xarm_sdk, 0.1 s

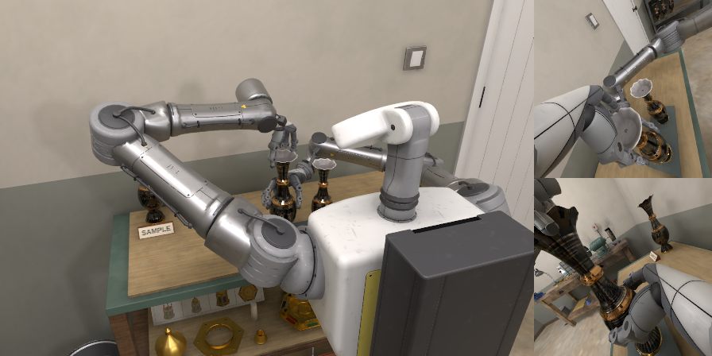R 534 62 922, -87 32 -37, 35 94 0, 74, tips 11 5 134, 26 94 136, 7 98 135, -11 46 60. L 527 63 1083, 1 1 -100, -59 81 1, 47, tips 12 -8 134, 17 -94 135, 7 -47 70, -11 -45 62. Base. Camera -467 382 1593, 85 -23 -48, -27 -96 -3
right.set_servo_cartesian([534.5, 62.0, 922.5, 179.8, -68.1, 159.9])
right.set_gripper_position(607)
right.move_thumb(11.2, 5.4, 133.8)
right.move_index(26.0, 93.6, 135.7)
right.move_middle(7.0, 97.7, 135.4)
right.move_ring(-10.8, 46.4, 60.0)
left.set_servo_cartesian([527.4, 62.8, 1082.9, 179.6, 0.8, -143.7])
left.set_gripper_position(384)
left.move_thumb(11.6, -7.7, 133.8)
left.move_index(17.0, -94.1, 135.3)
left.move_middle(7.1, -47.4, 69.6)
left.move_ring(-10.8, -44.8, 61.6)
base.move(0.0, 0.0, 0.0)

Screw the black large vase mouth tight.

right.set_servo_cartesian([534.3, 61.6, 918.0, 180.0, -68.1, 159.8])
right.set_gripper_position(488)
right.move_thumb(16.2, 30.2, 131.8)
right.move_index(23.8, 80.1, 135.3)
right.move_middle(5.6, 85.3, 134.2)
right.move_ring(-10.8, 45.6, 60.6)
left.set_servo_cartesian([528.6, 62.3, 1082.3, 180.0, 0.1, -169.5])
left.set_gripper_position(262)
left.move_thumb(11.6, -23.7, 132.9)
left.move_index(17.7, -79.0, 135.3)
left.move_middle(7.1, -47.8, 68.5)
left.move_ring(-10.8, -46.3, 60.4)
base.move(0.1, 0.0, 0.0)
